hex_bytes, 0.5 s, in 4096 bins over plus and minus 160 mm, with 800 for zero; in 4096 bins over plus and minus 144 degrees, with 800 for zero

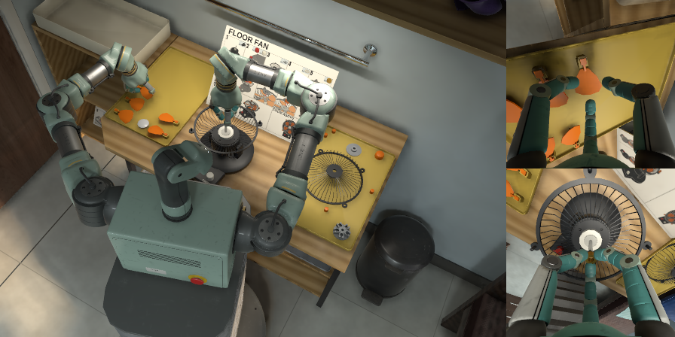R -27 1198 965, 0 100 0, 93 0 -36, 12, tips 0 -13 147, 13 7 146, -13 7 147. L -331 1337 1212, 17 93 33, 11 -35 93, 41, tips 0 28 147, 25 -14 146, -24 -14 146. Base. Camera 2167, 4 84 54, 100 -5 0

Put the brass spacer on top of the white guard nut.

8048008AF7FE7FE801FEF800800800800800800800800800800800800800800800B75800800800800800800800800800800800800
